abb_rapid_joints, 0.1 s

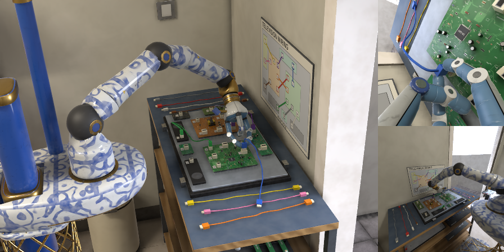R joints -35 65 -13 64 -33 78 -48, 590 95 78, 3 -76 -65, 1 65 -76, 23, tips 0 29 102, 14 3 150, -15 4 150. Torso joints 590. Base. Camera 119 -1454 1053, 15 86 -49, 98 -21 -6
MoveAbsJ [-35.3,65.0,-12.9,64.0,-32.7,78.2,-48.2], vmax, fine, tool0;
g_MoveTo 23.0;
Set_thumb [0.0,28.5,102.3];
Set_index [14.3,3.4,149.5];
Set_middle [-14.8,3.9,149.8];
Set_torso [589.6];
Set_base [0.0,0.0,0.0];

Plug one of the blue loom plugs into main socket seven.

MoveAbsJ [-35.2,65.3,-12.8,63.9,-32.6,78.0,-48.1], vmax, fine, tool0;
g_MoveTo 8.0;
Set_index [1.7,2.0,144.8];
Set_middle [-1.5,2.6,145.0];
